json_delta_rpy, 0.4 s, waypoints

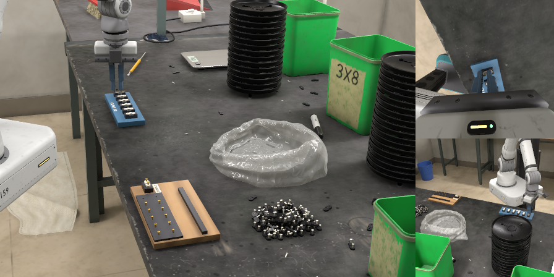R 204 446 806, 0 -1 -100, 91 41 0, 9. Camera 919 -1003 1385, -27 87 -42, 95 31 3

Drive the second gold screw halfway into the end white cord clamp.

{"arm": {"position": {"x": -5.4, "y": -0.5, "z": 0.6}, "rotation": {"roll": 0.0, "pitch": 0.0, "yaw": 50.6}}}
